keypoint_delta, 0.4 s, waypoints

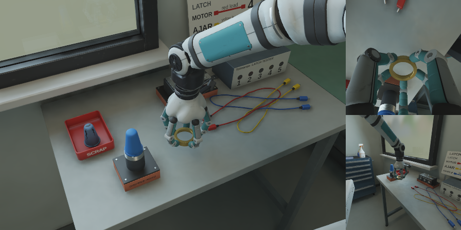R 32 626 586, -1 100 0, -14 0 -99, 52, tips 0 -34 146, 32 -10 145, 20 27 145, -20 28 146, -33 -11 146. Base. Camera 702, 0 69 73, 100 0 0

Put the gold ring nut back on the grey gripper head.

R489403494486499486514499515t500526487i468511481m478473481r521470480l535511480 B500500500
